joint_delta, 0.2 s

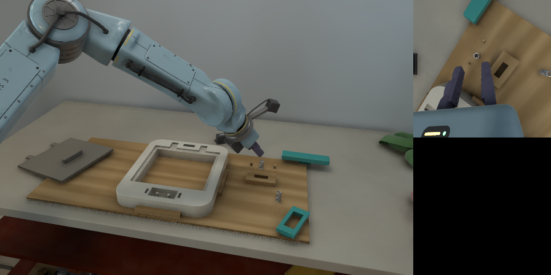R joints 9 54 -50 93 80 32 111, 577 -440 76, 43 -45 -78, -72 -69 0, 30. Torso joints 470. Base. Camera -192 -471 507, 87 18 -46, 20 -98 1

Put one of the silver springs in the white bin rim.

R508520504476499502513494
